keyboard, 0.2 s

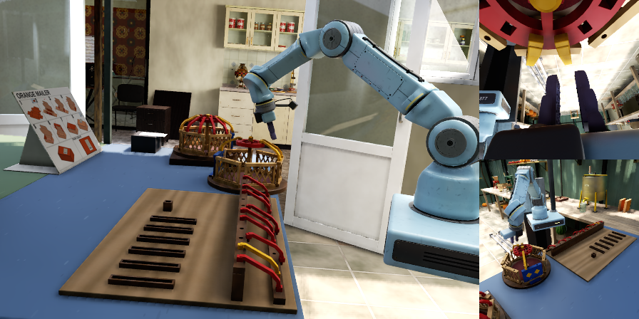R 131 215 1417, 35 94 2, -6 0 100, 17. Base. Camera 393, 2 21 98, 100 -7 0

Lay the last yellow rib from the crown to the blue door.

> a3 r5 s38
